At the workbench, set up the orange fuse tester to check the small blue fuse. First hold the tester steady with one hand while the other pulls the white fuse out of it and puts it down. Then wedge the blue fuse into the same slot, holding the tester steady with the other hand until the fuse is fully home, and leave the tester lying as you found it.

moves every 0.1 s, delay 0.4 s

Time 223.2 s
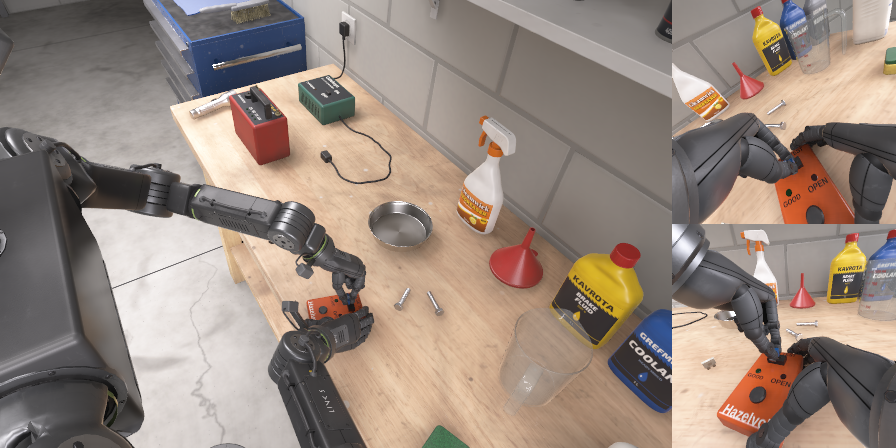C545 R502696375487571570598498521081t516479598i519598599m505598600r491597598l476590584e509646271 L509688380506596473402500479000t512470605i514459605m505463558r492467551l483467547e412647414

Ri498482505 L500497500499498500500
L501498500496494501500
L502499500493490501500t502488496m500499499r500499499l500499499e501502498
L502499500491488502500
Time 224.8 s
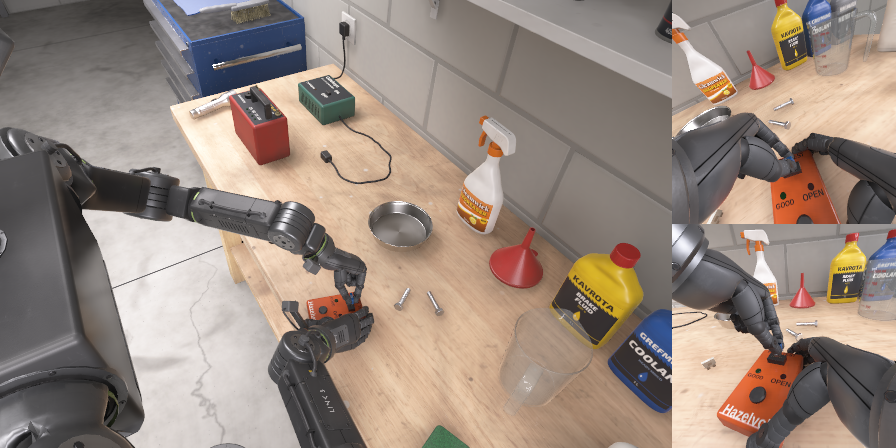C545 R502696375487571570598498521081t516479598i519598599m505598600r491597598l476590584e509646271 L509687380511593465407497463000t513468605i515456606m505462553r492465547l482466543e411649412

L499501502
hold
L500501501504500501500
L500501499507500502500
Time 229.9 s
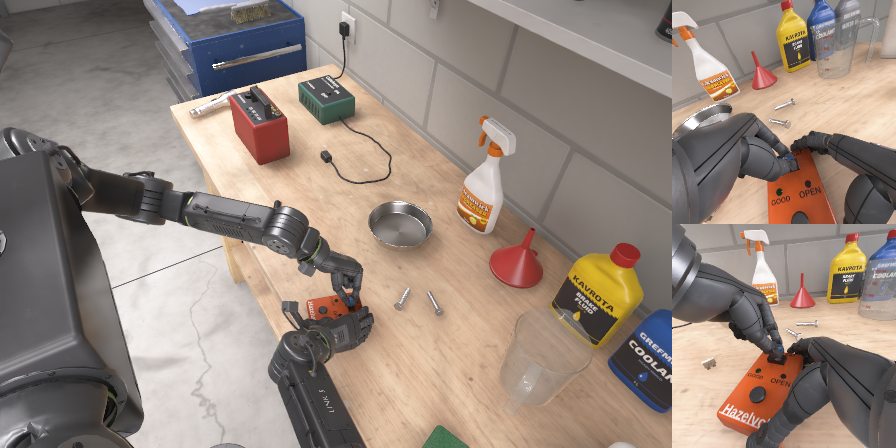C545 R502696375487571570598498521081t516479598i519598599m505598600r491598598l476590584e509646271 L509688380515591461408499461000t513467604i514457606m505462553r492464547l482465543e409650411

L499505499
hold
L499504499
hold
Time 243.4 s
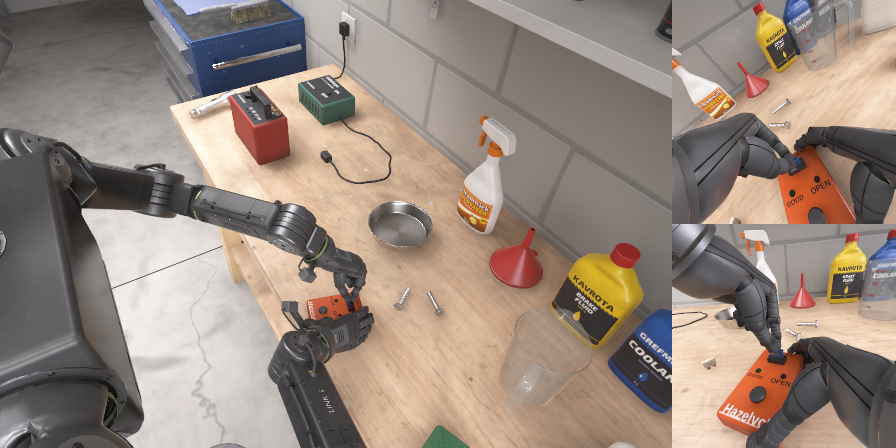C545 R502696375487570570598498521081t516480598i519598599m505598600r491598598l476590584e509646271 L509686381505598480403500474000t512466605i515457605m506463560r492466553l482467548e414647414

hold
Li500508497r500499499
L500501499
L500497499
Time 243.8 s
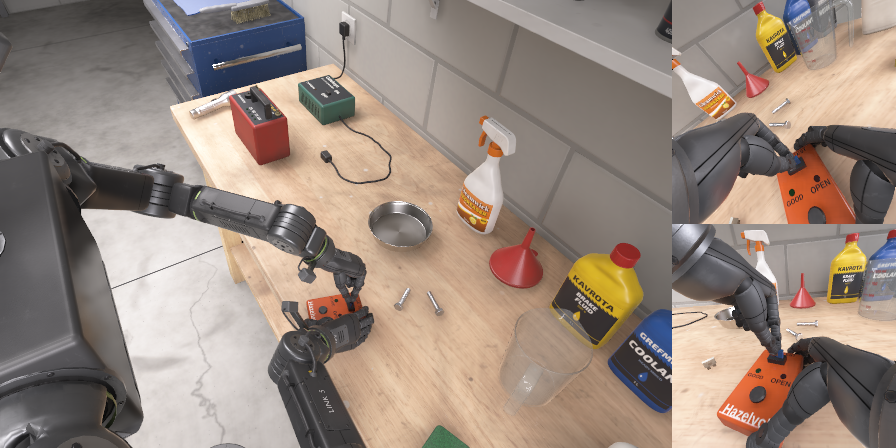C545 R502696375487570570598498521081t516480598i519598599m505598600r491598598l476590584e509646271 L509687381506598480403500474000t512465605i515457606m506463557r492466551l482466546e414647414

R499502499 L500490500
R499499499t494528507i498484505r500489504 L500481500
R499498499t495512504i499493503m500496501r500493503 L497469501t501494498i501505498
Rt501500500i500501500m500501500r501500500 L493460501t501504500i500496500m500500503r500501502l501501502
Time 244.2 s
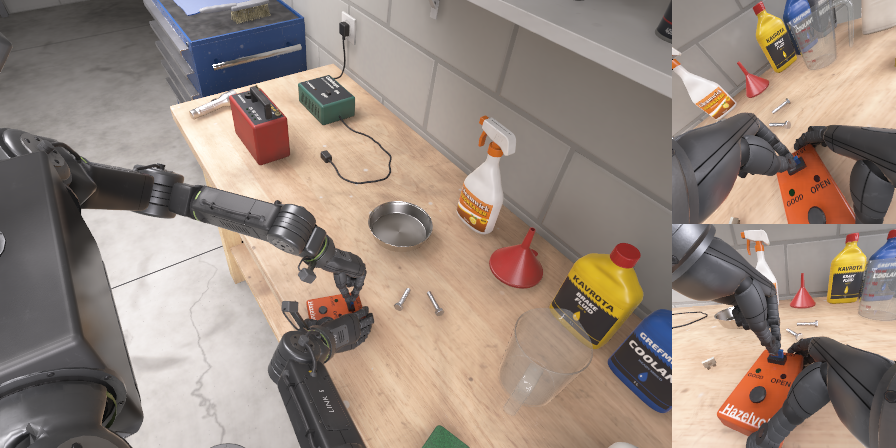C545 R502696375487571570598498521081t516480598i519598599m505598600r491598598l476590584e509646271 L509687381505598480403500474000t512465605i514457606m506463556r492465550l482466545e414647414

R499492499t500499499i500501499m500501499r501501499l500501499 L486456504t501514500i499487500m500500505r500502503l500501502
R499482499t501497499i500501499m500501499r501501499l500502498 L477459506t501512500i499489500m500500505r500502503e489480518
R496469497t501497498i500501498m501501498r501501499l500503498e510488499 L473464508t500503499i499498500m500500502r500501503l500500501e484476521
R492460493t500496497i500504497m501503497r500503498l500504497e512485497 L472471508t500503500i499498500m500500502l500500501e482472523
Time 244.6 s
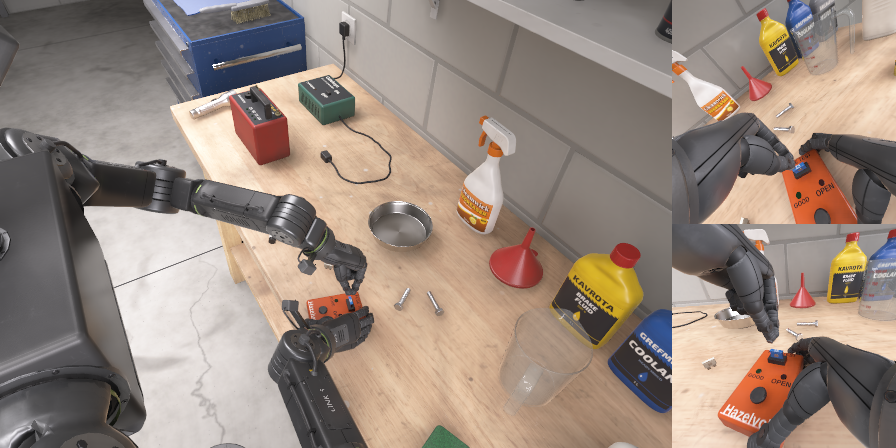C545 R502696375486571569598498521081t515480598i519599598m504599600r490599598l476590584e509646271 L509680381505598480403500474000t512464605i514456606m506463556r492465550l482466545e415646415

R485456487t498492492i500509493m500510493r500508493l499510491e511487494 L476477507t500507500i500493500l500500501e484475519
R481457482i499508494m499509493r499507494l498512488e508490491 L481483506t500514500i500486500r500499501l500500501
R479462481500500500500i499506495r499506494l498509491e506493492 L488489503t500513500i500487500r500499501l501501502
R481468482t498498498r499505496l499505495e504494494 L494494501
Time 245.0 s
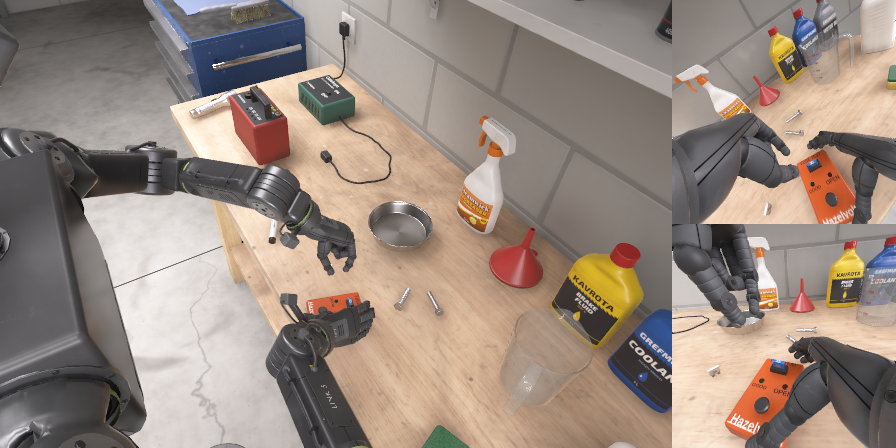C545 R501687374487571570598498521081t516476596i519601596m505601598r491601596l476594581e511643270 L500665384506598480404500474005t512473605i513448606m506464561r492467554l482467548e410637423

R484474485e503496496 Ll500500501
R487480488e502497497
R491487492
hold
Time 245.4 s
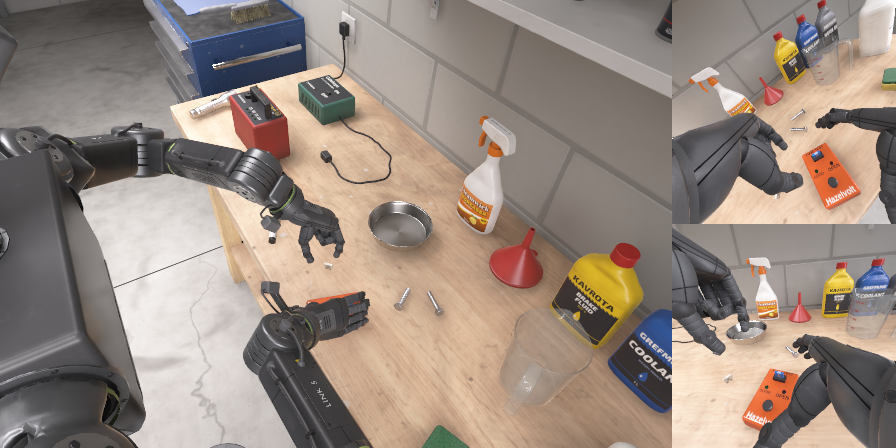C545 R496675369487571569598498521081t514469589i518609590m504610591r490608590l474605571e513641267 L495660385505598480403500474024t512486605i513435606m506464563r492466555l482467549e406632426

L499500499
hold
hold
hold
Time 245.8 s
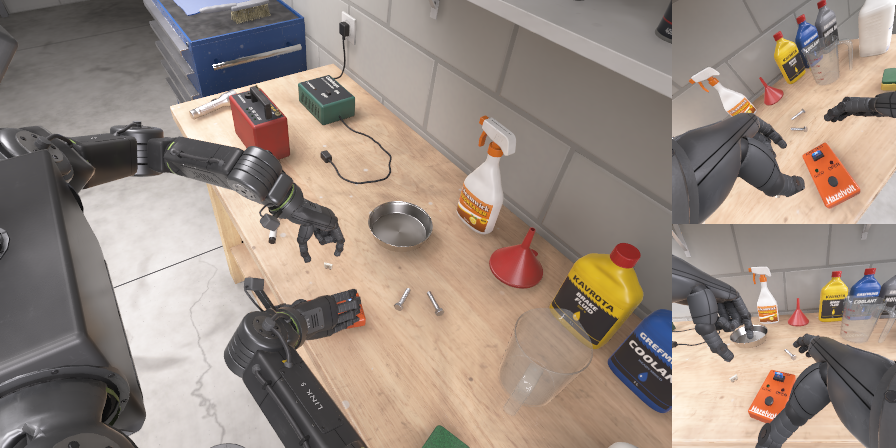C545 R492668365487571569598498521081t513468589i518610589m504610591r490611588l474604571e514640266 L495660386505598480403500474028t512489605i513433606m506464563r492466555l482467550e406632426

hold
L499499499
hold
hold
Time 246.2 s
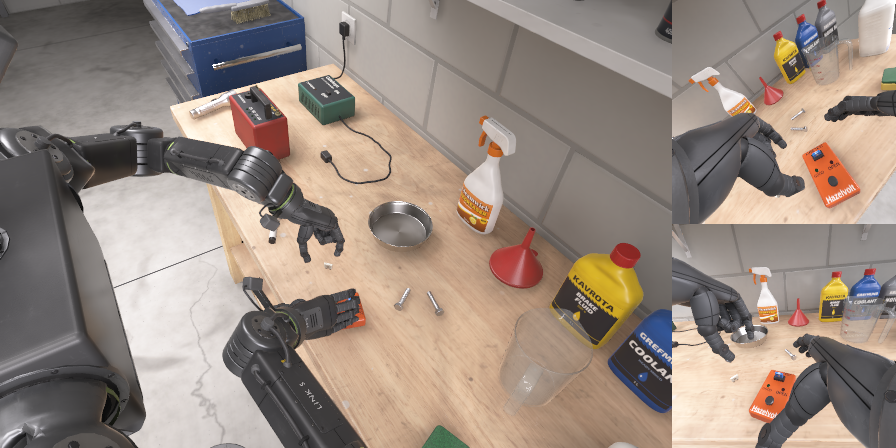C545 R491668365487571569598498521081t513468589i518610589m504610591r490611588l474605571e514640266 L495660386505598480403500474028t512489605i513433606m506464563r492466555l482467550e406632426

L499499498
hold
hold
hold
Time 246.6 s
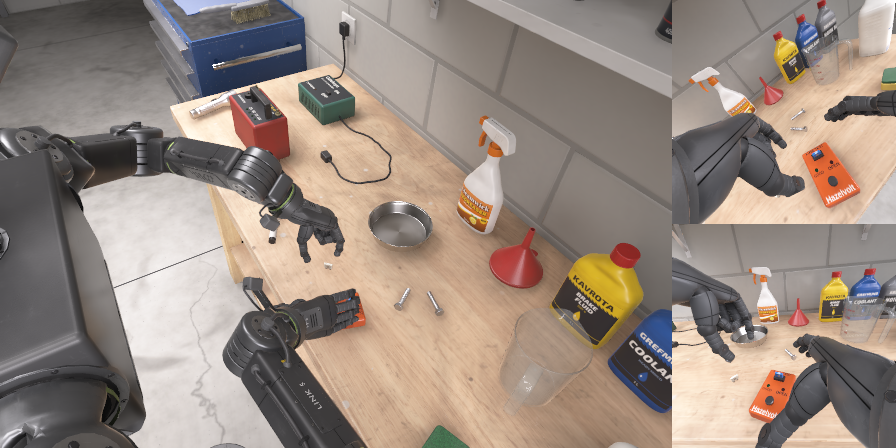C545 R491668365487571569598498521081t513468589i518610589m504610591r490611588l474605571e514640266 L495660386505598480403500474028t512489605i513433606m506464563r492466555l482467550e406632426

done
